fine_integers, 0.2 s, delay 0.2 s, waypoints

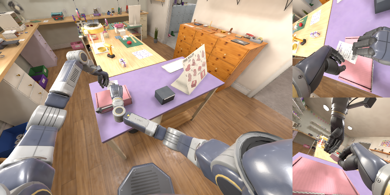R 627 133 949, 78 19 -60, 61 -3 79, 0, tips 15 43 123, 21 53 124, 7 53 124, -12 46 119, -27 52 109. L 662 193 964, -19 13 -97, -78 58 23, 10, tips 15 -34 125, 21 -58 125, 4 -59 125, -12 -60 122, -28 -62 109. Base. Head -10 49. Camera 111 -11 1428, 64 -11 -76, -17 -99 0
62746,13300,94921,16636,17827,10276,0,1469,4311,12312,2147,5317,12388,682,5340,12424,-1207,4584,11917,-2729,5247,10918,66162,19337,96405,13623,-26885,-3117,981,1461,-3401,12462,2089,-5834,12530,405,-5931,12533,-1208,-5974,12152,-2773,-6170,10901,0,0,0,-1659,8562

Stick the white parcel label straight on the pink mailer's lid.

61895,13108,92727,16512,17938,10349,0,1792,7540,10497,1912,3228,11293,477,4156,11792,-1173,4672,11872,-2738,5332,10914,66157,19446,96522,13620,-26844,-3045,1016,1469,-3403,12388,2056,-5963,12514,406,-5963,12570,-1210,-5970,12155,-2766,-6168,10903,46,12,1,-1639,8564
